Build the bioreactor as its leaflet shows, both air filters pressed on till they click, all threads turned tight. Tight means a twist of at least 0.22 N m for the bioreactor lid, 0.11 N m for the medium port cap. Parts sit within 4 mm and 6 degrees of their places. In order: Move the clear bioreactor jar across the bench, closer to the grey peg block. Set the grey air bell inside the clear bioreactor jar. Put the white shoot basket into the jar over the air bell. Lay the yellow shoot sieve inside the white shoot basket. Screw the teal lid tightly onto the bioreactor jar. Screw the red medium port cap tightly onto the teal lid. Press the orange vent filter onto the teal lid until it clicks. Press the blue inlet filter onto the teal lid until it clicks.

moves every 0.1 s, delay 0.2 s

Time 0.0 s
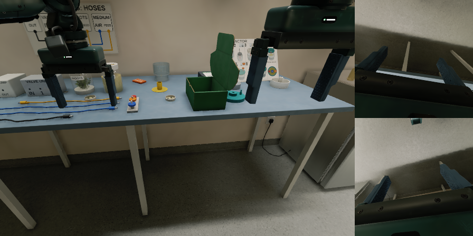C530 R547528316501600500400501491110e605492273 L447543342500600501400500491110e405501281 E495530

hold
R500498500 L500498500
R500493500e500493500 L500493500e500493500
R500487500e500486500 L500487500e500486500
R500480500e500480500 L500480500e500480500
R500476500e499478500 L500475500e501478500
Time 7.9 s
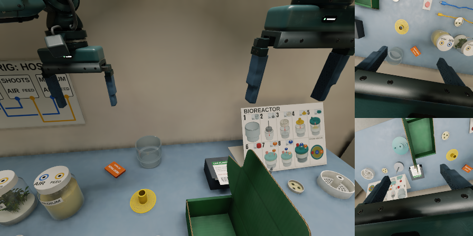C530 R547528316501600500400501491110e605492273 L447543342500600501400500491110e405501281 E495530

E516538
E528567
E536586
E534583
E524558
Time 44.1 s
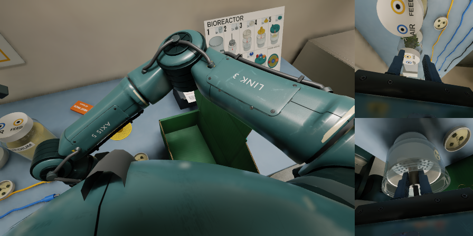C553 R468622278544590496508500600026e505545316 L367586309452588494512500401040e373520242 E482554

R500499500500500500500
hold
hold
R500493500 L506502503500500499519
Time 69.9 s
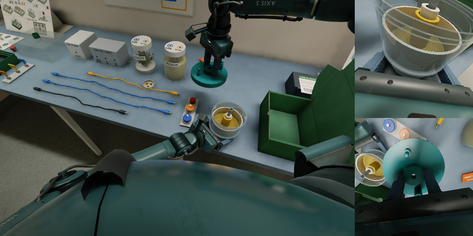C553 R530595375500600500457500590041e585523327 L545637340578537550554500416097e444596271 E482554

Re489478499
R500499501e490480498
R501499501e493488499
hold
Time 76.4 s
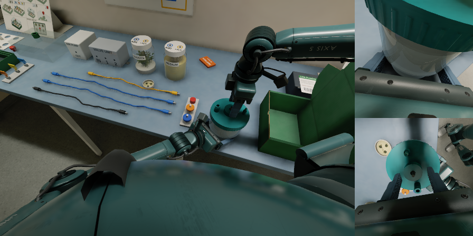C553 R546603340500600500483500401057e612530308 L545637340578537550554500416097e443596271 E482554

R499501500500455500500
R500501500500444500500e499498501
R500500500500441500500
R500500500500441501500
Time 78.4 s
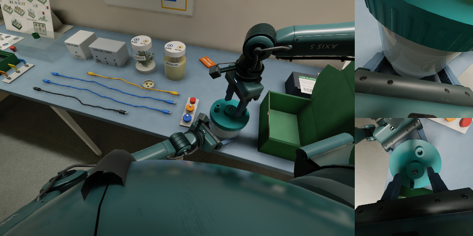C553 R545603339501600500454500589057e612530309 L545637340578537550554500416097e443596271 E482554

R500500500500441500500
R500500500500441500500
R500500500500441500500
R500500500500441500500e499498501
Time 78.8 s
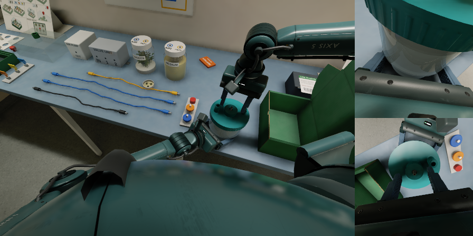C553 R545602339500600500403500525057e612530308 L545637340578537550554500416097e443596271 E482554

R500500500500442500500
R500500500500441500500
R500502500500445500500
R500508500500465500500e498500502
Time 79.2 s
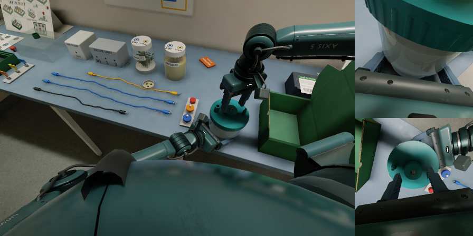C553 R545603339500600500417500444057e612530309 L545637340578537550554500416097e444596271 E482554

R500515500500486500500e499500502
R500518500e498503503
R500518500e497504504
R500512500
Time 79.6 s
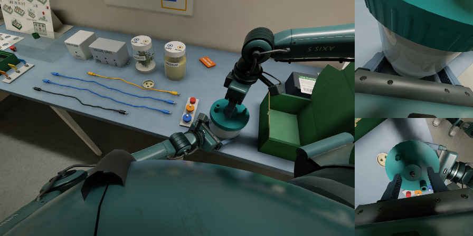C553 R545607339500600500447500415057e611531310 L545637340578537550554500416097e443596271 E482554

hold
hold
hold
R500501500500500501460
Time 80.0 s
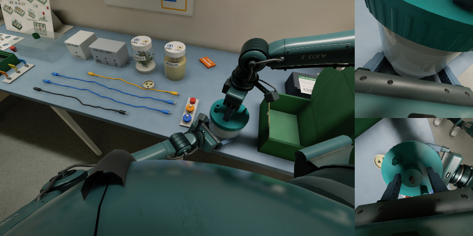C553 R545611339500600500447500415057e611531310 L545637341578537550554500416097e444596271 E482554

R500501500500500501460
R500501500500500500460
hold
R500501500499500500460
R499501499499500501460
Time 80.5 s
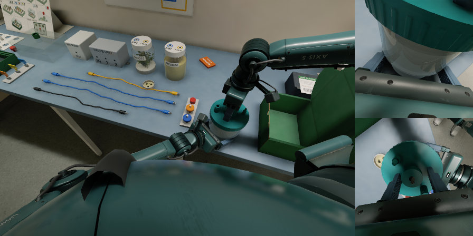C553 R545611339500600500447500415052e611532310 L545637340578537550554500416097e444596271 E482554

R499501498499500501490
R499501498499500501490
R499501498499512501490
R499501498499534501500
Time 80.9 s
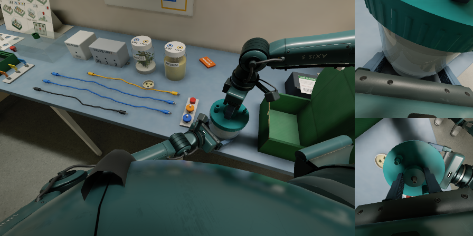C553 R546611340500600501447501415043e611532310 L545637340578537550554500416097e443596271 E482554

R499501498499551501500
R499501498499557500500e499500501
R499501498499556500500
R499501498499558500500
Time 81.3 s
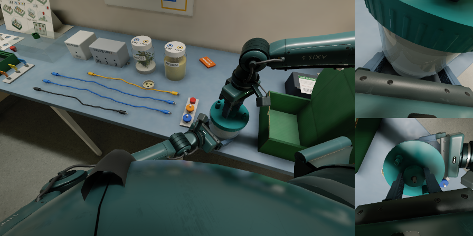C553 R546611340500600501408500460043e611532310 L545637340578537550554500416097e443596271 E482554

R500501498499557500500
R500501498499558500500e500499500
R500501498499557500500
R500501498499558500500
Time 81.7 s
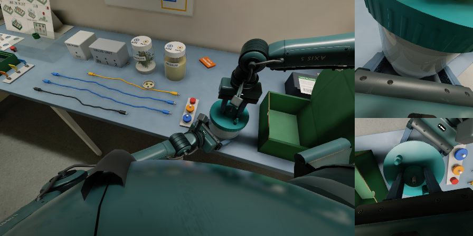C553 R545611340500600501408500539043e611533310 L545638340578538550554500416097e443596271 E482554

R500501498499557500500
R501501498499558500500e501500499
R501501498499558500500
R501501498499558500500
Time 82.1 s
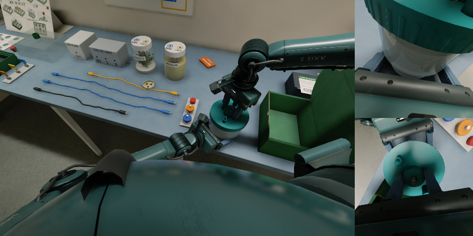C553 R545611340500600501465499594043e611533310 L545637340578538550554500416097e443596271 E482554

R501501498499558500500
R501501497499558500500e500500500
R500501497499558500500
R500501497498557500500
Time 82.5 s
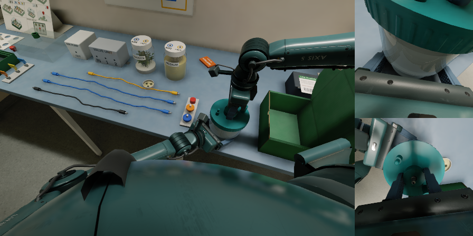C553 R545611340500600501544499590043e611533310 L545637340578537550554501416097e443596271 E482554

R500501497498557500500
R500501497498558500500e500500500
R500501497499558500500
R500501497499558500500
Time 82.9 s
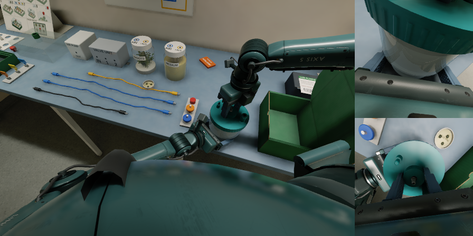C553 R546611340501600501595499530043e611534310 L545637340578537550554500416097e443596271 E482554

R500501497499557501500e499500500
R500501497498557501500
R499501497498558501500
R499501497499558501500
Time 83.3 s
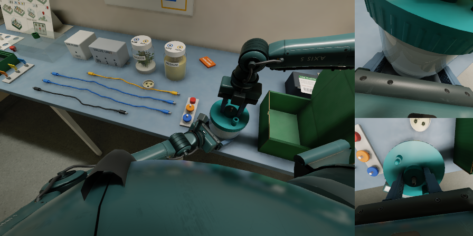C553 R546611340500600501587500451043e611534310 L545637340578537550554500416097e443596271 E482554

R499501497499551501500
R499501497499540501500e499499500
R499501497499532501500
R498501497499529501500
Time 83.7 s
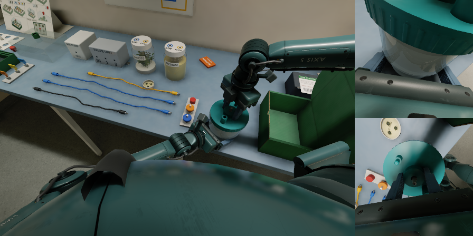C553 R546611340500600501535501406043e611534310 L545637340578537550554500416097e443596271 E482554

R498501498499529501500
R498501498499530501500
R499501498499524501500
R500501498499513501500
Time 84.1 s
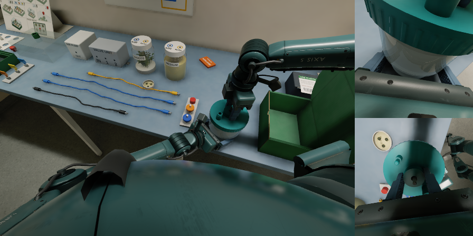C553 R546611340500600501496501400043e611535310 L545637340579537549553500415097e443595272 E482554

hold
hold
R501501498499502500515
hold
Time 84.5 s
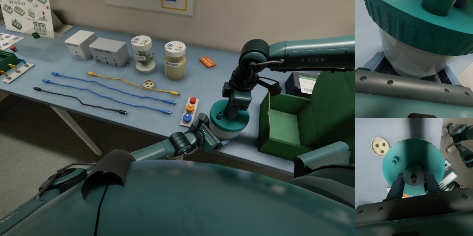C553 R545611340499600501486501401042e612535309 L545637340578538549553500415097e443595272 E482554

hold
hold
R500499500
R500493500
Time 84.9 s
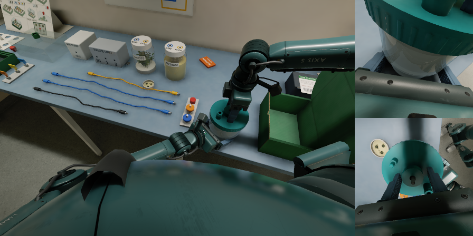C553 R546611339499600500484500401057e612535309 L545637340578538550554500416097e443596271 E482554

R500485500
R500481500
R499482500499498500500
R499488501500486500500
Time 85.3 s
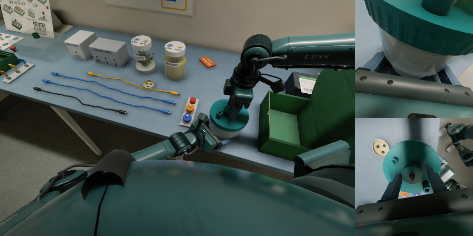C553 R546606339499600500484500401057e613534308 L545637340578538550554500416097e443596271 E482554

R500496501500474500500e500496500
R500500500500468500500e499497501
R500501500500469500500
R500508500500480500500
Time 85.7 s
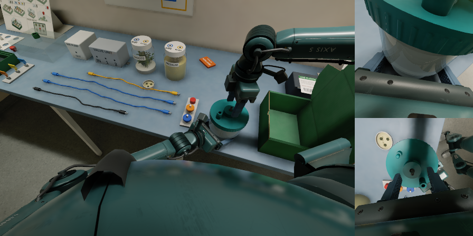C553 R545604339500600500514500401057e612533308 L545637340578538550554500416097e443596271 E482554

R500515500500492500500
R500519500
R500518500
R501512500
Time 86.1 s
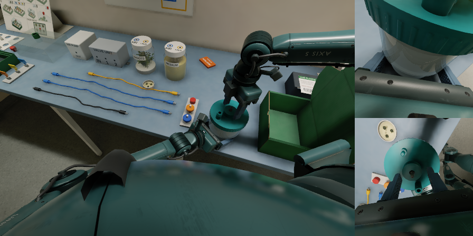C553 R545609339500600499532500405057e612534309 L545637340578538550554500416097e443596271 E482554

hold
hold
R500501500500500500460
R500500500500500500460
R500500500500500500460
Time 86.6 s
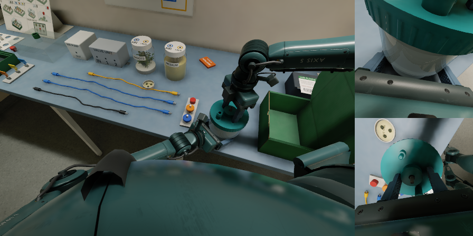C553 R545612339500600500532500405057e612535310 L545637340578538550554500416097e444596271 E482554

R501500499499500500460
R501501498499500500490
R500501498499500500490
R500501498499502499490
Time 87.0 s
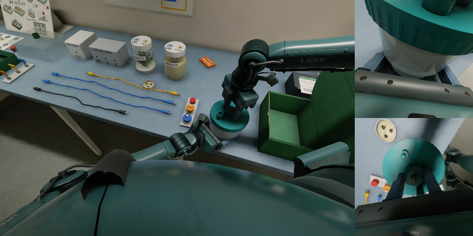C553 R545612340499600500532500405042e612535309 L545637340578537550554500416097e444596271 E482554

R500501498499510499500
R501501499499519500500
R501501499500526500500
R501500500500528500500e499498500
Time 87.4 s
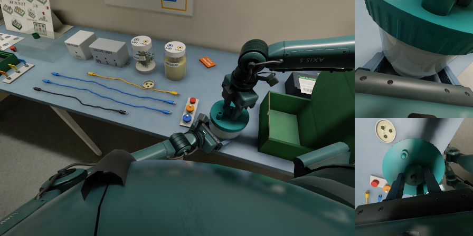C553 R545612339500600500527500404042e611535310 L545637340579537548552500414097e442593274 E482554

R500500499499520500500
hold
hold
hold
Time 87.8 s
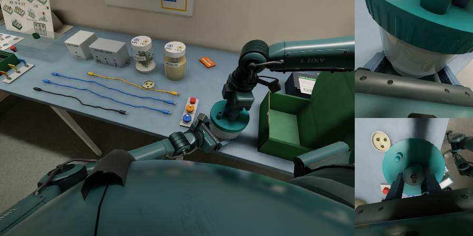C553 R545612340499600500499500400043e611535310 L545638340579538548552500414096e442594273 E482554

R501501499499502500514
hold
hold
hold
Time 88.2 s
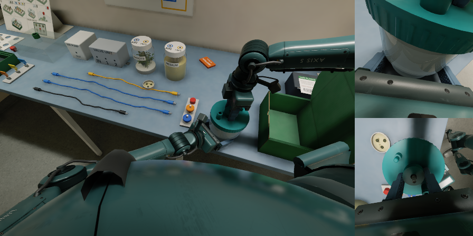C553 R545612339499600500499500400051e612535310 L545638340579538549553500415096e443594273 E482554

hold
hold
R501494501
R500481501
R498472502500499500485
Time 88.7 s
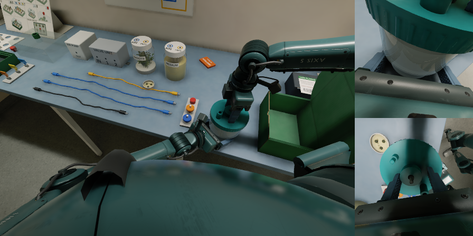C553 R546612339499600500497500400057e612535309 L545638340578538550554500416096e443595272 E482554

R496471504
R491478512500495500500
R483488524500488500500
R477496533500480500500
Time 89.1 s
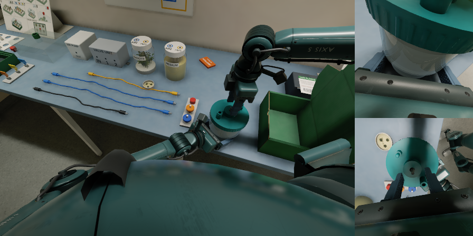C553 R545601341499600500498500400042e611532310 L545638340578537550554500416096e444596271 E482554

R472499539500473500500e466494529
R472501540501468500500e463495528
R474503538501466500500e466498523
R478510532501465500500e469502519
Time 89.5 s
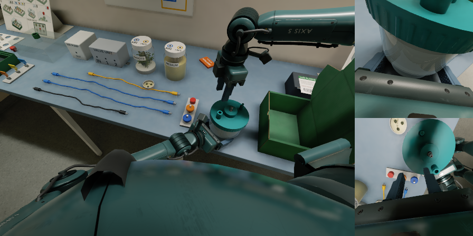C553 R534599354500600499530499405042e598530321 L545637340578537550554500416096e444596271 E482554

R481518527501464500500e472507516
R485527522501465500500
R488536519500465500500
R489542517500466500500
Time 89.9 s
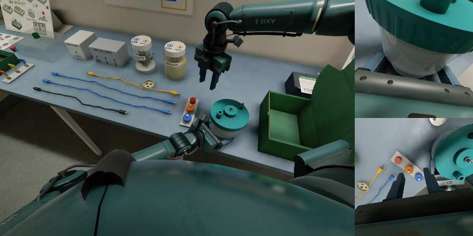C553 R525604367500600499572499431042e586533328 L545637340578537550554500416096e444596271 E482554

R488546517501467500500
R489544516501472500500
R491537513501480500500
R494525509501488500500
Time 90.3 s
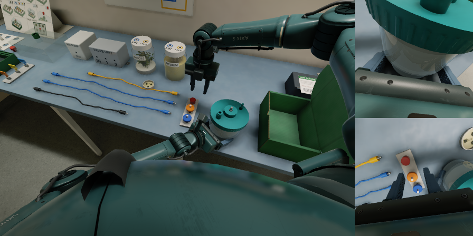C553 R520622374500600499596499471042e575543332 L545637340578537550554500416096e444596271 E482554

R497512504
hold
hold
hold
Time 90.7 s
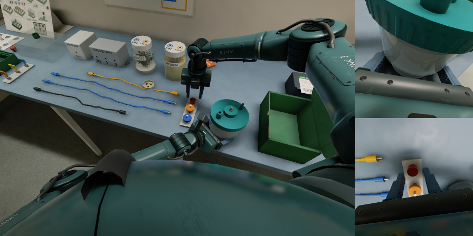C553 R518631377500600500599499486042e571547332 L545637340578537550554500416096e444596271 E482554

R498508498
R496517496
R496520496
R499515499500500500460
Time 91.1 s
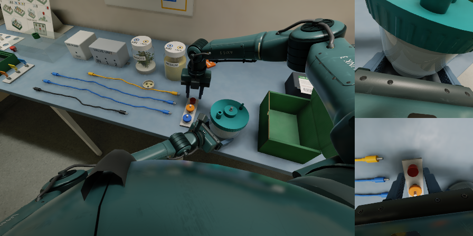C553 R517633376500600500599500486042e570548332 L545637340578537550554500416096e443596271 E482554

R500508500500500500460
R500503500500500500461
hold
hold
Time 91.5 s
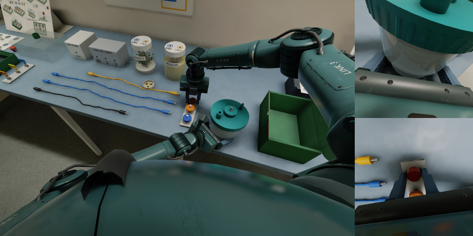C553 R517638376500600500599499485027e568551332 L545637340578537550554500416096e444596271 E482554

hold
R500499500
R500491500
R500481499500499500500
R502468495500492500500
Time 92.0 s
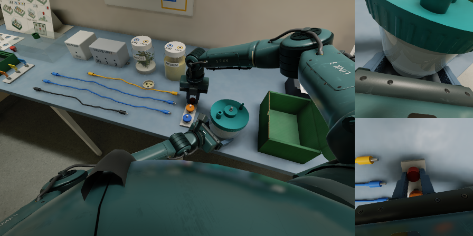C553 R517637376501600500599499485026e569550332 L545637340578537550554500416096e444596271 E482554

R504461491500484500500
R506459488499474500500
R506462486499467500500e519477496
R506467487499464500500
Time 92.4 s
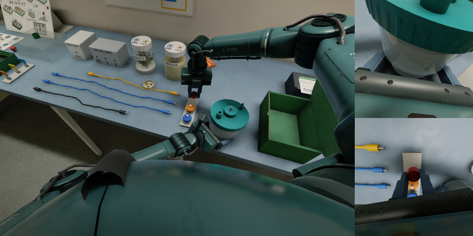C553 R518622372500600500600500507026e576542331 L545637340578537550554500416096e444596271 E482554

R505470488499463500500
R505473488499463500500
R505475488500463500500
R505480487500464500500
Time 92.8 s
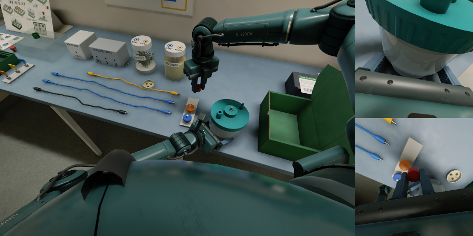C553 R521609367500600500582500557026e583535329 L545637340578537550554500416096e443596271 E482554

R507484485499464500500
R508489481499463500500
R510493478500463500500e517495491
R511496474500463500500e517494490
